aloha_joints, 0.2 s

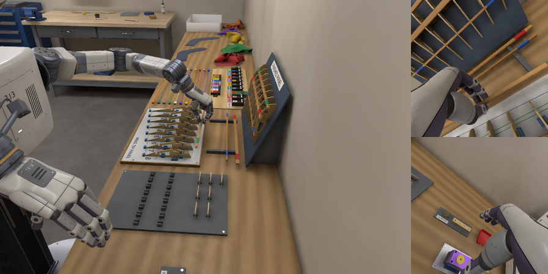R joints 79 88 -50 120 -96 84 -148, 450 -397 262, 0 -1 -100, 100 0 0, 96, tips 15 -12 123, 21 106 124, 4 106 125, -13 107 122, -28 104 102. L joints 66 61 -66 102 55 -65 42, 607 323 69, 0 0 -100, -100 0 0, 3, tips 15 -37 124, 24 -55 125, 6 -56 125, -10 -42 56, -21 -41 51. Torso joints 667. Base. Camera 691 -707 646, -6 84 -54, 100 7 1
[1.149, 1.073, -1.159, 1.772, 0.967, -1.140, 0.731, 0.03, 0.015, -0.037, 0.124, 0.024, -0.055, 0.125, 0.006, -0.056, 0.125, -0.010, -0.042, 0.056, -0.021, -0.041, 0.051, 1.384, 1.530, -0.876, 2.103, -1.674, 1.468, -2.578, 1.00, 0.015, -0.012, 0.123, 0.021, 0.106, 0.124, 0.004, 0.106, 0.125, -0.013, 0.107, 0.122, -0.028, 0.104, 0.102, 0.667, 0.000, 0.000, 0.000]

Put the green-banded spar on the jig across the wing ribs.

[1.108, 1.155, -1.153, 1.901, 0.953, -1.141, 0.793, 0.00, 0.016, -0.050, 0.119, 0.023, -0.049, 0.123, 0.006, -0.049, 0.122, -0.010, -0.043, 0.056, -0.021, -0.042, 0.051, 1.385, 1.527, -0.877, 2.100, -1.675, 1.469, -2.579, 1.00, 0.015, -0.012, 0.123, 0.021, 0.106, 0.124, 0.004, 0.106, 0.125, -0.013, 0.107, 0.122, -0.028, 0.104, 0.102, 0.667, 0.000, 0.000, 0.000]
